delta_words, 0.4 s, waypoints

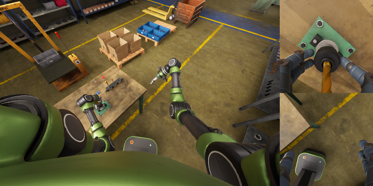R 180 707 543, -3 99 13, 97 0 25, 126, tips 0 -75 146, 12 74 147, -12 74 147. L -386 828 356, 0 100 -2, 14 2 99, 50, tips 0 35 145, 12 -32 146, -12 -32 146. Camera 919, 0 86 51, 100 0 0

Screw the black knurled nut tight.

R right 0 tipaway 0 L right 1 up 1 away 1 tipaway 1 ccw 13 close 5t500500501i500505500m500504501
